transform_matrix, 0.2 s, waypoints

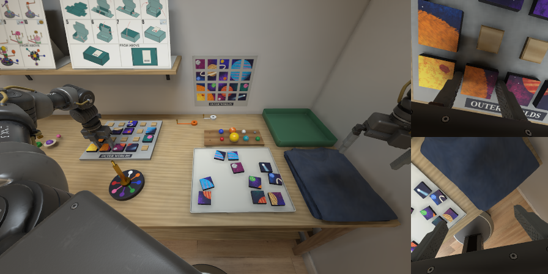R 589 -232 271, 0 0 -100, 0 -100 0, 110. L 355 751 33, -1 0 -100, 48 -87 0, 56. Base. Head 29 43. Camera 123 40 606, 64 35 -68, 48 -88 0
right matrix: 1.000 0.000 -0.001 0.589 0.000 -1.000 0.000 -0.232 -0.001 0.000 -1.000 0.271; gripper: 0.110
left matrix: 0.875 0.485 -0.005 0.355 0.485 -0.875 0.001 0.751 -0.004 -0.004 -1.000 0.033; gripper: 0.056
base: 0.000 0.000 0.000
head: 0.498 0.751

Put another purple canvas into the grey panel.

left matrix: 0.875 0.485 -0.005 0.355 0.485 -0.875 0.001 0.751 -0.004 -0.003 -1.000 0.039
